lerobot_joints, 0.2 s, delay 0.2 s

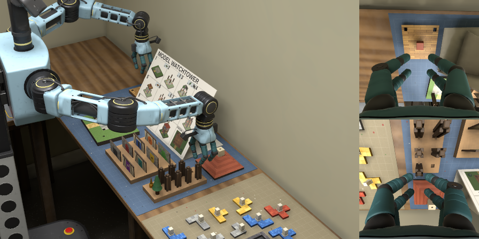R joints 93 54 -104 67 -84 80 95, 553 -406 109, -1 1 -100, -13 99 1, 21, tips 19 -19 131, 19 19 131, -19 19 131, -19 -19 131. L joints 102 37 -113 70 -76 78 -52, 580 253 143, 0 0 -100, 13 -99 0, 34, tips 19 25 131, 19 -25 131, -19 -25 131, -19 25 131. Torso joints 693. Base. Camera -178 -1845 1305, 34 77 -54, 91 -41 0
{"right_j1.pos": 92.5, "right_j2.pos": 54.2, "right_j3.pos": -103.8, "right_j4.pos": 67.2, "right_j5.pos": -83.7, "right_j6.pos": 80.0, "right_j7.pos": 94.9, "right_grip.pos": 19, "right_thumb_x.pos": 18.6, "right_thumb_y.pos": -18.8, "right_thumb_z.pos": 131.1, "right_index_x.pos": 18.6, "right_index_y.pos": 18.7, "right_index_z.pos": 130.7, "right_middle_x.pos": -18.6, "right_middle_y.pos": 18.6, "right_middle_z.pos": 130.9, "right_ring_x.pos": -18.6, "right_ring_y.pos": -18.6, "right_ring_z.pos": 130.9, "left_j1.pos": 102.0, "left_j2.pos": 36.8, "left_j3.pos": -113.2, "left_j4.pos": 70.2, "left_j5.pos": -75.7, "left_j6.pos": 78.2, "left_j7.pos": -52.5, "left_grip.pos": 30, "left_thumb_x.pos": 18.6, "left_thumb_y.pos": 24.9, "left_thumb_z.pos": 131.1, "left_index_x.pos": 18.6, "left_index_y.pos": -24.9, "left_index_z.pos": 130.7, "left_middle_x.pos": -18.6, "left_middle_y.pos": -24.9, "left_middle_z.pos": 130.7, "left_ring_x.pos": -18.6, "left_ring_y.pos": 25.0, "left_ring_z.pos": 131.0, "t1.pos": 693.0, "forward.pos": 0.0, "left.pos": 0.0, "turn_left.pos": 0.0}

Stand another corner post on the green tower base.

{"right_j1.pos": 92.3, "right_j2.pos": 54.0, "right_j3.pos": -103.9, "right_j4.pos": 66.8, "right_j5.pos": -83.9, "right_j6.pos": 79.5, "right_j7.pos": 94.8, "right_grip.pos": 19, "right_thumb_x.pos": 18.6, "right_thumb_y.pos": -18.5, "right_thumb_z.pos": 130.8, "right_index_x.pos": 18.6, "right_index_y.pos": 19.3, "right_index_z.pos": 131.3, "right_middle_x.pos": -18.6, "right_middle_y.pos": 18.9, "right_middle_z.pos": 131.0, "right_ring_x.pos": -18.6, "right_ring_y.pos": -18.9, "right_ring_z.pos": 131.0, "left_j1.pos": 102.0, "left_j2.pos": 36.8, "left_j3.pos": -113.2, "left_j4.pos": 70.2, "left_j5.pos": -75.6, "left_j6.pos": 78.2, "left_j7.pos": -52.5, "left_grip.pos": 30, "left_thumb_x.pos": 18.6, "left_thumb_y.pos": 24.7, "left_thumb_z.pos": 131.3, "left_index_x.pos": 18.6, "left_index_y.pos": -25.0, "left_index_z.pos": 130.7, "left_middle_x.pos": -18.6, "left_middle_y.pos": -25.0, "left_middle_z.pos": 130.7, "left_ring_x.pos": -18.6, "left_ring_y.pos": 25.2, "left_ring_z.pos": 131.1, "t1.pos": 693.0, "forward.pos": 0.0, "left.pos": -0.1, "turn_left.pos": 0.0}
